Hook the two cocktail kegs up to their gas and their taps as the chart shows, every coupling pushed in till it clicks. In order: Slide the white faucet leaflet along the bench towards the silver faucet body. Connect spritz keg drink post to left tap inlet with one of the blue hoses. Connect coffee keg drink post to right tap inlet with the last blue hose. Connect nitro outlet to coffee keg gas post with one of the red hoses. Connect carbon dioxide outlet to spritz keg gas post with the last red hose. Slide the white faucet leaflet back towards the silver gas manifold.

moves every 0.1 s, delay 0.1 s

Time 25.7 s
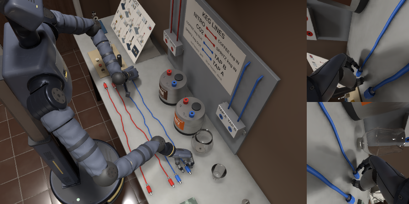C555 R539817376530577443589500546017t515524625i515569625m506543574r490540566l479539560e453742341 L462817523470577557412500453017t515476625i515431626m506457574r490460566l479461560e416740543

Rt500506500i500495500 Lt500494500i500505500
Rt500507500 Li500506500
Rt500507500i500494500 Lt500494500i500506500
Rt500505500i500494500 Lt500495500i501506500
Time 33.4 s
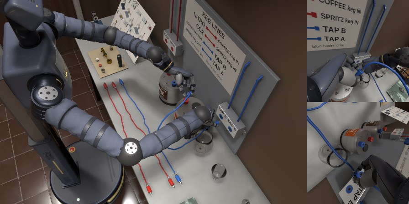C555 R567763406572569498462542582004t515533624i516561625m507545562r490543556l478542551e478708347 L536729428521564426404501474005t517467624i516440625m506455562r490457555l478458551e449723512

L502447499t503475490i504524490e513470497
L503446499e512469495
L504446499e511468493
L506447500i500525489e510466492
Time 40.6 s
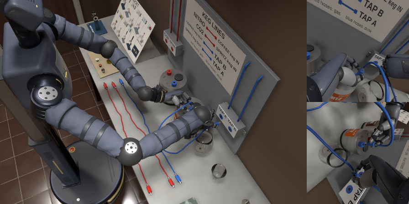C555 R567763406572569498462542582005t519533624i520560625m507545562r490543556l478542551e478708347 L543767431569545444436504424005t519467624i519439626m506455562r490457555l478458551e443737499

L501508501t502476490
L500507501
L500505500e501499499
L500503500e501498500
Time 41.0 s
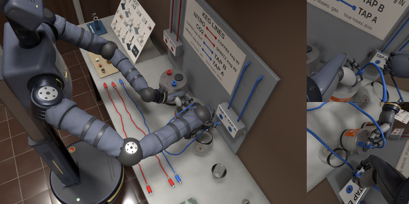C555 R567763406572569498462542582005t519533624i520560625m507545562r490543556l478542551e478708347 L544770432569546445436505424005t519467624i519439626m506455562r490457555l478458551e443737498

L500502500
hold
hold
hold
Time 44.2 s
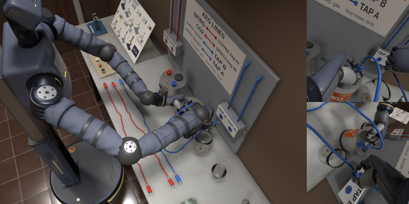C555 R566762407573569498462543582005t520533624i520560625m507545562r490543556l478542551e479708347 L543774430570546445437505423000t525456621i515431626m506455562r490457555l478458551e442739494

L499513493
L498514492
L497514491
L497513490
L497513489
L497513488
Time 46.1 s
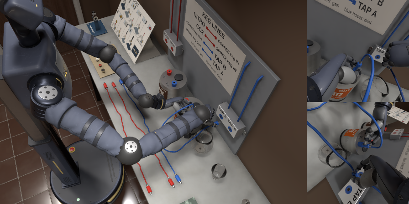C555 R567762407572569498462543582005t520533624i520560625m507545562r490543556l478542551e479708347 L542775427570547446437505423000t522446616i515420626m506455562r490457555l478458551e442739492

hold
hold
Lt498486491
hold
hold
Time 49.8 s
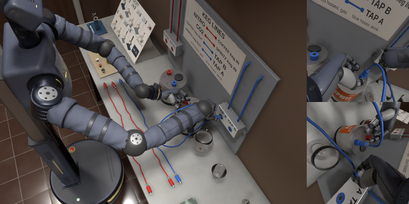C555 R570766417573568501460542581003t521535624i515561625m507545562r490543556l478542551e482710357 L537771437568546443435503424021t515478624i515427625m507457574r490460565l479461560e438742506

R508498498501500497500
R511498497501500496500
R514497497501500496500 L501501500
R515496498t499534482i508461478
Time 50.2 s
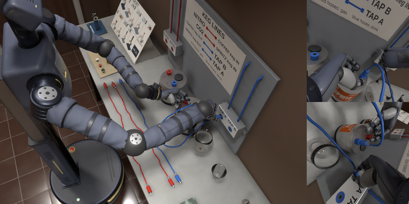C555 R571766416575567502460542581002t521537623i515563625m507545562r490543556l478542551e482711357 L537771437569546443435503424021t515478624i515427625m507457574r490460566l479461560e438742506

R517496498t500535481
R518496499501501497500
R518496499
hold
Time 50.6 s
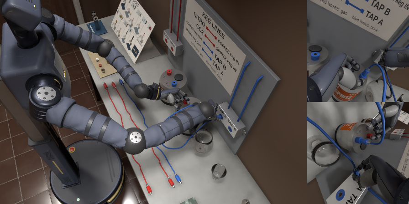C555 R573765416575566503460542581000t522541622i516567626m507545562r490543556l478542551e483711359 L536770436569546443435503424021t515478624i515427625m507457574r490460566l479461560e438742506

hold
hold
hold
hold
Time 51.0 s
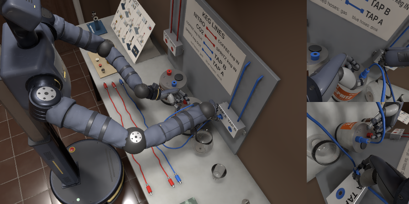C555 R574765416575566503459542581000t523542621i516568626m507545562r490543556l478542551e483711359 L536770436569546443435503424021t515478624i515427625m507457574r490460566l479461560e438742506

R515497500
R516497498
R516497497
R516497497t498527484
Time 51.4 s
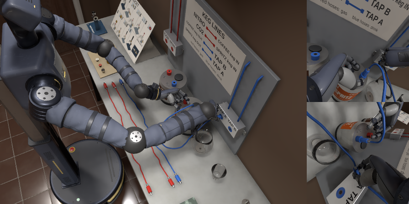C555 R574765415575566503459542581000t523545621i515571626m507545562r490543556l478542551e483711360 L536770437569546444435503424021t515478624i515427625m507457574r490460566l479461560e438742506

R516497496
R516497495
hold
hold
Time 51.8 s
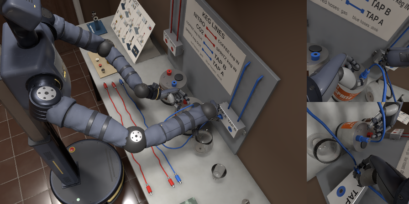C555 R575764415575566504459542581000t524548619i515574626m507545562r490543556l478542551e483711360 L536770437569546444435503424021t515478624i515427625m507457574r490460566l479461560e438742506

R514498497t497522487
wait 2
R515498496
R516498495
R516498493
R516498492
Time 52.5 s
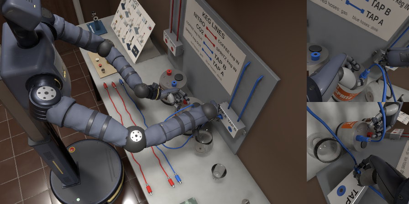C555 R575764415575566504458542581000t524549619i515575626m507545562r490543556l478542551e483711360 L536770437569546444435503424021t515478624i515427625m507457574r490460566l479461560e438742506

R516498491
R516498491
R515499491
R513498493
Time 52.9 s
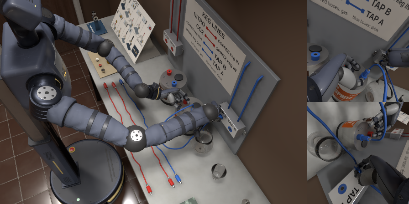C555 R576764414575566505458542581000t521552618i515579626m507545562r490543556l478542551e483711360 L537770437569546443435503424021t515478624i515427625m507457574r490460566l479461560e438742506

hold
hold
hold
hold
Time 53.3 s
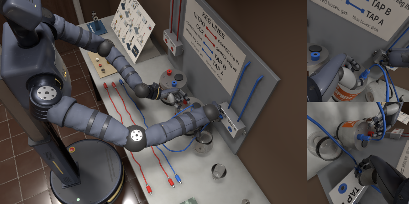C555 R576764414575566505458542581000t520552618i515579626m507545562r490543556l478542551e483711361 L537770437569546443435503424021t515478624i515427625m507457574r490460566l479461560e438742506

hold
hold
hold
hold
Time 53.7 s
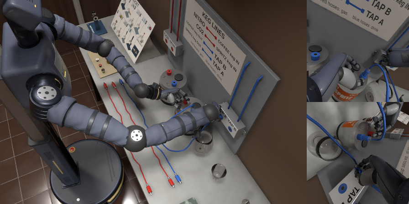C555 R576764414575566505458542581000t520552617i515579626m507545562r490543556l478542551e483711361 L537770437569546443435503424021t515478624i515427625m507457574r490460566l479461560e438742506

R507500498500503498500 L504501506
R501501503500503499500t500513492i506455486e499496495 L506499515
R496502508t500505497i501484498 L505498527501500502500
R493502510500503499500t500501499i501503500 L502496536503501503500
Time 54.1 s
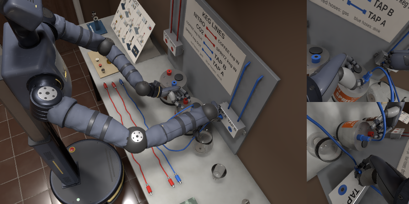C555 R575765415575566503460542581000t520547619i514574626m507545562r490543556l478542551e483710359 L538770443568547444435502424021t515478624i515427625m507457574r490460566l479461560e437741511

R494501508t501503498i502507500 L497495540507501505500e498487535
R495501507t501503498i501509500 L493495540510502507500e500482535
R497501506i500504500 L490498537511502509500e499482532
R498500505i500499500 L488500532511502509500e498483528
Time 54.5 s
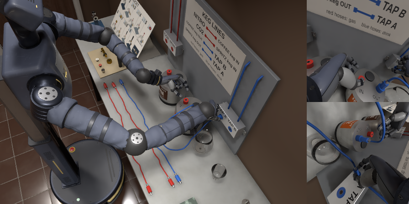C555 R574765416576565501462543582008t520541621i515582626m507545562r490543556l478542551e482710358 L535769460561561449433506426021t515478624i515427625m507457574r490460566l479461560e436735526

R496496505t500509496i500495500 L486500528511502509500
R493491506t500511495i500494500 L485500525511502509500
R489483508t500512494i500494500 L484501523512502510500
R486479507t500511495 L482502522512502510500
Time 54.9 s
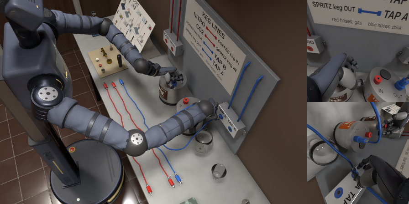C555 R572761418576565502461543582000t520549617i515576626m507545562r490543556l478542551e482709356 L528770471550576459430508429021t515478624i515427625m507457574r490460566l479461560e435729535

R488481496t499497501m500499502r500499502l500499501 L482503520511503509500e499485515
R489487484t497479507i500498500m500499506r500499504l500498504 L482504518511503509500e499485513
R487490469502506500500t496475507m500500507r500498507l501497504 L482503517512502509500e499488510
R484491460504512500500t497479505i500499499m500500506r500499506l501499505 L480504516512502509500e498490509
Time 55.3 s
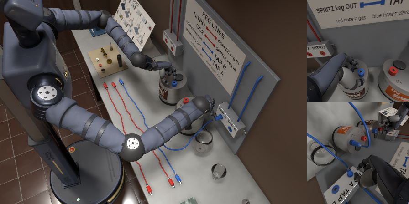C555 R566755412576565500465542584008t517535622i515573626m507544568r490541560l478540554e478706346 L519772480538588472426510433021t515478624i515427625m507457574r490460566l479461560e434723541

R482496460505515499500t498488502m499500506r500500504 L479505515511502510500e499491508
R483500465506517499500t499494501r500500502l500500503 L479506515511502510500e499492507
R485505470506518499500t499497501m500500503r500500502 L479506515512502509500e499493505
R487508473506518499500r500500502l500500502 L478508515512502509500e499493505
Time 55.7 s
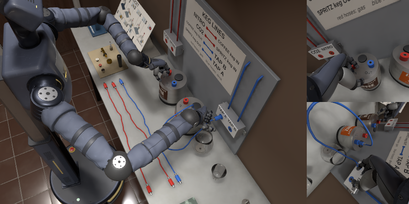C555 R559754395575565486487535593020t515523624i515573625m506544573r490540564l478539558e468704331 L509775487524596487423511437021t515478624i515427625m507457574r490460566l479461560e433719544

R488511475506518499500t500499500 L478508515511502509500
R488512475505518499500r500500501l501500501 L478508514511502509500
R488513477505518499500 L477509512512502510500
R488515479506519499500 L475510512512502510500
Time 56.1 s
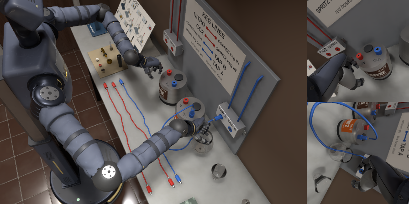C555 R554760384570565472514527595021t515522624i515573625m506544574r490541566l479539559e461705323 L499779494510599503420510441021t515478624i515427625m507457574r490460566l479461560e432718546

R488517480506519499500 L475510512511502509500
R488517481506518499500 L475511513511502509500
R488519482506518499500 L474513512512502509500e501499499
R487520483506519499500 L473514511512502509500e502500498
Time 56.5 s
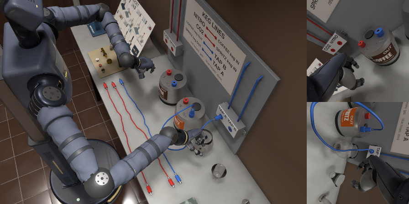C555 R549767375561568459540518590021t515522624i515573625m506544574r490541566l479539560e455708320 L487784500497598520416508446021t515478624i515427625m507457574r490460566l479461560e432718546

R487522484505519498500 L472514510511502510500e500503498
R487524485505518498500 L470515511511502510500e499505498
R486526487506518499500 L469517511512502509500
R484528488506518499500 L468519511512502509500
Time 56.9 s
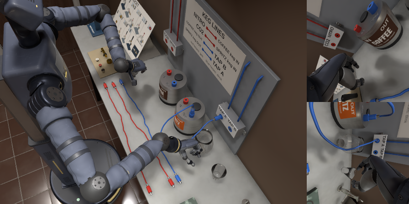C555 R542778367550571450564510577021t515522624i515573625m506544574r490541566l479539560e452713319 L473790505484592537414505449021t515478624i515427625m507457574r490460566l479461560e431720545

R482531490506518499500 L467520510511502509500
R481533492506519499500e497517505 L466521510510502509500
R479538495505518499500e498520508 L466522509510501508500
R477540499504516499500 L468522508509501507500
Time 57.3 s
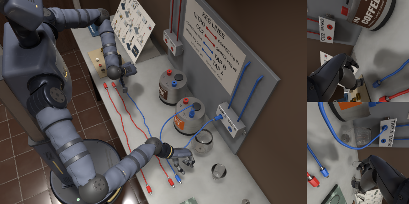C555 R534793363536575444582503557021t515522624i515573625m506544574r490541566l479539560e449721321 L458799510474582551412501452021t515478624i515427625m507457574r490460566l479461560e429726544

R480533501503512499500 L476518506506501505500
R487522503502508499500 L484512504504501503500e498506497
R493511502 L492506502e501502498
hold
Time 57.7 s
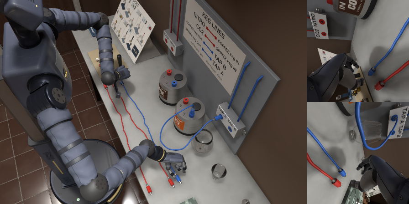C555 R527803364530576443589500546021t515522624i515573625m506544574r490541566l479539560e448728324 L450804512470577557411500454021t515478624i515427625m507457574r490460566l479461560e428729542

L500500500
hold
R500500500t500502500i500497500 L499501500t500498500i500503500
R500505500t500505499i500495499 L499505500t501494499i501505499m500500499
R500511500t500502500i500498500 L499511500t500498500i500502500m499500500
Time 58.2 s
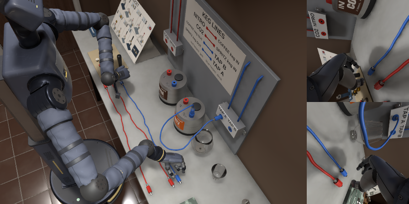C555 R527804364530576443589500546020t515523624i515571625m506544574r490541566l479539560e448728324 L450805512470577557411500454020t515477624i515429625m507457574r490460566l479461560e428730542

R500518500t500506499i500495499r500500499 L499517499t500494499i500505499m500500499l500500499
R500523500t501513497i502487497m500500497r500500497l500500498 L499520499t501487497i502513497m500500497r500500497l500500498
R500522500t500502500i500498500m499500500r500499500l500500499 L499520499t500499500i500501500m500500501r500500501l501500500
R500518501t499494502i499505502m500500501r500500501l500500501 L500517500t500506501i499495501r500500501l500500501
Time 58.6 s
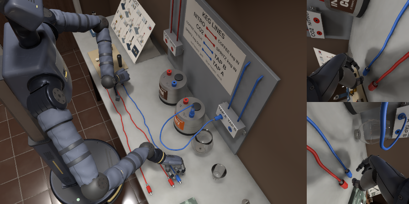C555 R527812364530576443589500546005t516533622i517561623m506544572r490541564l479539558e448733327 L450812511470577557411500454005t516467622i517439623m506457572r490460564l479461558e427734540

R499513500t499491502m500500502 L500513500t499509502i498492502m500500502
R499509501 L500508500
R500504500 L499504500e502499498
hold
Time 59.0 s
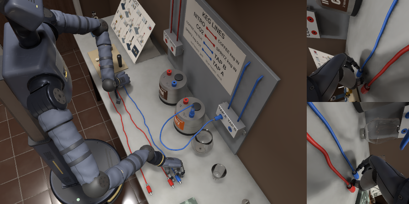C555 R527817364530576443589500546017t515524624i515569626m506544574r490540566l479539560e448735329 L450817511470577557411500454017t515476624i515431625m506457575r490460566l478461560e427735538

hold
Rt500504500i500494499 Lt500495500i500504500
R500500500t500505500
Ri500494500 Lt500495500i500505500
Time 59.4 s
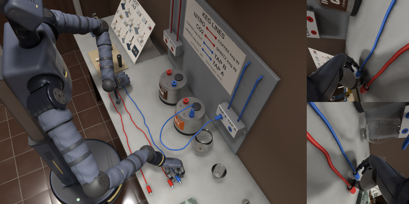C555 R527817364530576443589500546014t515526624i515566625m506544574r490540566l479539560e447735329 L450818511470577557411500454014t514474624i515432625m506457574r490460566l478461560e427735538

Rt500504500i500496500 Lt500495500i500505500
Rt500504500i500496500 Li501505500
Ri500495500 Lt501496500i501505500
Rt501503499i501495499
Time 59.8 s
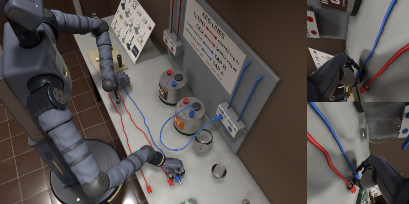C555 R527817364530576443589500546007t515530624i515562626m506544574r490540566l479539560e447735329 L450817511470577557411500454007t514469624i515437626m506457574r490460566l478461560e427735538

Rt501513496i502486495m500500497r500500498l500500498 Lt501491497i501510497m500500499r500500499l501500499
Rt502522492i504478491r500500497l501500497 Lt502482494i503519493m500500497r500500497l501500497
Rt502525491i504478490m500500497r500500497 Lt502479492i504521491
Rt503526491i505477490m500500497r500500497l501501497 Lt501487495i502513495m500500497r500500497l501500497
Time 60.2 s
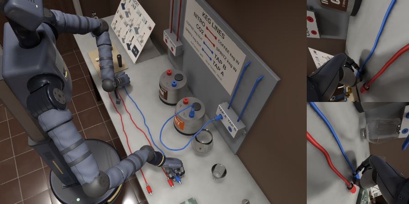C555 R527817364530576443589500546005t515531624i516559625m506544572r490540564l479539558e447735329 L450817511470577557411500454004t515467624i515439625m506457572r490460564l479461558e427735538

Rm500500497r500500497 Lt501489496i502511496m500500497r500500497l501499497
Rm500500497r500500497l500500498 Lt502486495i502514495m500500497r500500497
Rt503525490m500500497r500500497l500500498 Lt501490497i501510497m500500497r500500497l500500498
Lt501489497i501511497m500500497r500500497l500500498
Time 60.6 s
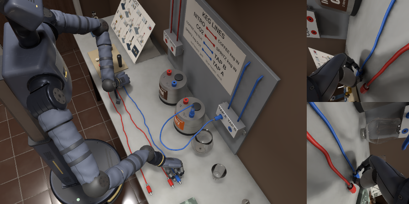C555 R527817364530576443589500546005t515532624i516559625m507544568r490540560l479540555e447735329 L450817511470577557411500454005t515467624i516439625m507457569r490460560l480460554e427735538

R499499500m500500497r500501497l500501498 L501499500t501490497i501510497m500500497l500500498
R495492500 L506493499m500500497r500499498l500499498
R490482499m500500497l500501498 L512485497499500500500m500500497
R489468499499497500500r500501499 L520473492495500497500m500499498l500499499
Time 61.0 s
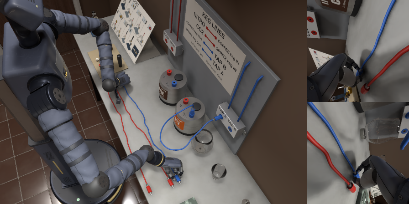C555 R526815364530576443589500546005t515532624i515559625m507544565r490541557l479541552e447733326 L451815511470577557411500454005t515467624i515439625m507456565r491460558l479460552e428733538

R492458499498492501500e498468478 L526463487490499494500m500499498r499499499l500499499
R499458499496487502500 L527460484487499492500
R507464500495484502500m500501499r499501499l500501499 L526462482485499491500e503480512
R513469501495483502500 L524465481484499491500r500498499l500499500e502481512
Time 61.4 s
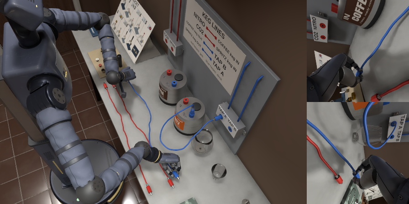C555 R524798363537574444581504558005t515532624i516559625m507544563r490542557l478541551e446720318 L462801505478587543412501453006t515467624i515439625m507455563r490459557l478459551e430725543

R516472501495482502500 L522468482484499491500
R518474502495482502500 L521471482484498491500
R519476502494482502500 L520472482484498490500
R520478502494482502500 L519474482484499490500
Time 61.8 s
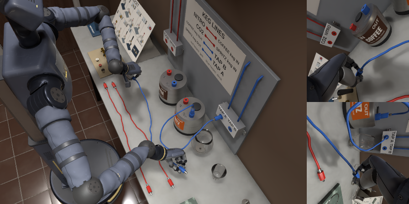C555 R532786365549571450562511577005t515532624i516560625m507545563r490543556l478542551e447711315 L473787496490597521413502450006t515467624i515439625m507455563r490457556l478458551e429720548

R520480504495481503500 L518476483484499491500
R522481505495481502500 L519478484483499491500e496494506
R523481505495482502500 L519479484483499490500e495495507
R523482506494482502500 L519480485484499490500e495498505
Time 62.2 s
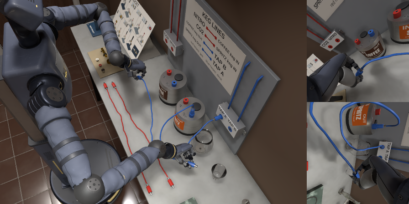C555 R541778367560569459538520590005t515532624i516560625m507545563r490543556l478542551e451706316 L482777487505600497414502448006t515467624i515439625m507455563r490457556l478458551e427718551

R524483507494482502500 L519482485484499491500e495500504
R524485508495482502500 L520483486484499491500
R525485509495481502500 L521485487483498490500t501489497i502512496
R526486511494481502500 L522487488483498490500
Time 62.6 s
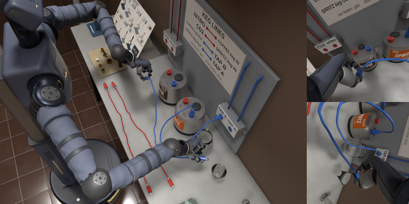C555 R552770370568568471513529595005t515532624i516560625m507545563r490543556l478542551e458703321 L491769480519595474416502446006t515467624i515439625m507455563r490457556l478458551e425719552

R526487513494481502500 L523488489484499490500
R526488516495481502500 L526490491484499490500t502485495i502514495
R527490519495482502500 L528493493484499490500t503483494i503516494e496508499
R528492523494482502500 L531497496484499491500t503480493i503518493e497509497
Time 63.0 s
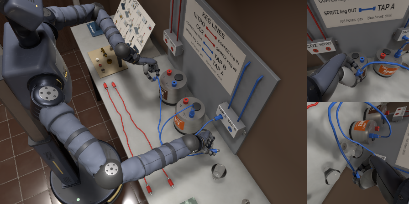C555 R564765377572568485485536592005t515532624i516560625m507545563r490543556l478542551e468704331 L503764475533582453417501444005t514467624i515439625m507455563r490457556l478458551e423722552

R528494527494483502500 L534500500484499491500t503478493i504521492e497512495
R521496525496487501500 L529504504488499493500t503476491i504523490
R513499520497491501500 L521505506492499495500
R506500510 L511502503t504477491
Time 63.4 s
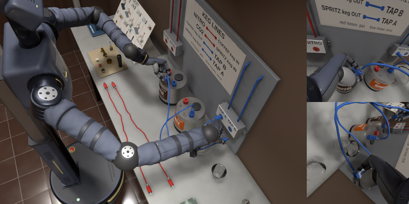C555 R575763388572569496464542584005t515532624i516560625m507545563r490543556l478542551e478706346 L517764475542567438418499443004t513466624i518439625m507455563r490457556l478458551e422727550

L502500500t505480493i501520492
R499499498500500499500 Lt506488496i500513495
R499499499 Lt506491498i500510497
Lt505490497i501509497
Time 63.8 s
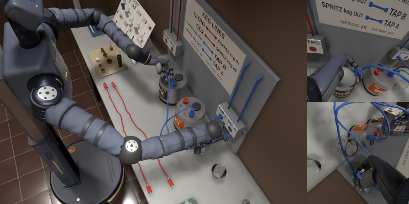C555 R575763390573569497463543582005t515532624i516560625m507545563r490543556l478542551e479706347 L518764475544565437418500443005t514467624i516439625m507455563r490457556l478458551e422727550

hold
hold
L500500500
hold
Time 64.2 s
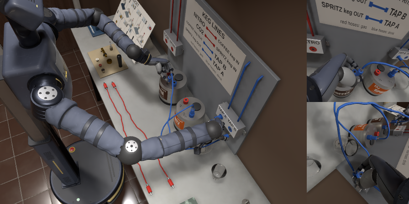C555 R575763390573569497463543582005t515532624i516560625m507545563r490543556l478542551e479706347 L518764475544565437418500443006t516468624i515439625m507455563r490457556l478458551e422727550

hold
hold
hold
hold
Lt501489497
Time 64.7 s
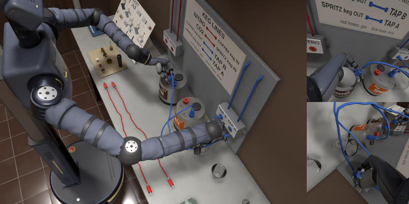C555 R575763390573569497463543582005t515532624i516560625m507545563r490543556l478542551e479706347 L518764475544565437418500443006t516468624i515439625m507455563r490457556l478458551e422727549

hold
L500500500
L503501502498500498500
L508503505495500496500
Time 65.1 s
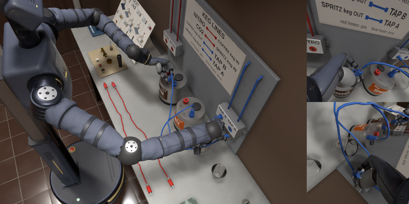C555 R575763390573569497463543582005t515532624i516560625m507545563r490543556l478542551e479706347 L519764476544563437418500443006t515468624i515439625m507455563r490457556l478458551e421728549

L513506510492500494500
L516508512491500492500
L511510509493500494500t502488497i502511497
L505510504t502485495i502514495e496509496
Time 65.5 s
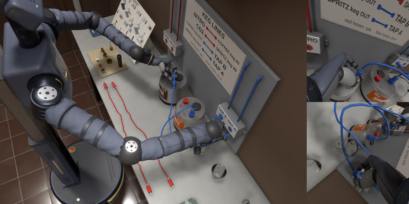C555 R575763390573569497463543582005t515532624i516560625m507545563r490543556l478542551e479706347 L525767480549552430418501443006t515468624i515439625m507455563r490457556l478458551e418734548

L501508501499499499500t502488496i502512496e499505497
L500507500t501490497i501510497
L500505499
L500502500
